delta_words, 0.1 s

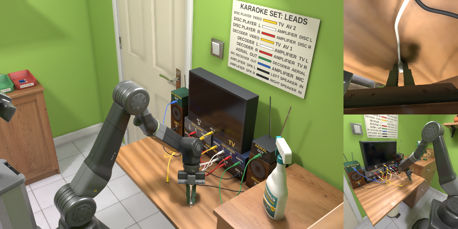R 73 1007 1048, -2 90 -44, 100 0 -3, 10. Base. Camera 1822, 0 49 87, 100 1 0

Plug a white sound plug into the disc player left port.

R left 1 up 7 ccw 1 close 10 B500500500
